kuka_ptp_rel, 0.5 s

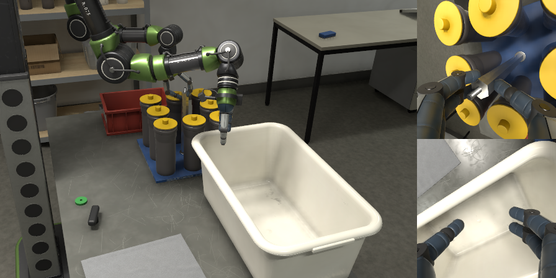R joints 25 14 90 -41 -101 -99, 477 -481 333, -1 1 -100, 43 90 0, 61, tips 0 -39 145, 12 39 147, -12 38 146. L joints -37 9 88 4 -106 22, 482 -63 276, 48 -14 -87, -84 23 -50, 19, tips 0 18 144, 12 -16 145, -12 -19 146. Torso joints 844. Base. Camera -24 -1627 1038, 32 80 -50, 94 -35 4

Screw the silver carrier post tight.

R: PTP_REL {A1 0.10, A2 0.08, A3 -0.18, A4 0.06, A5 0.11, A6 -0.02}
R: GRIP(61.3)
L: PTP_REL {A1 5.91, A2 4.04, A3 -5.17, A4 -10.07, A5 5.83, A6 -65.94}
L: GRIP(3.4)
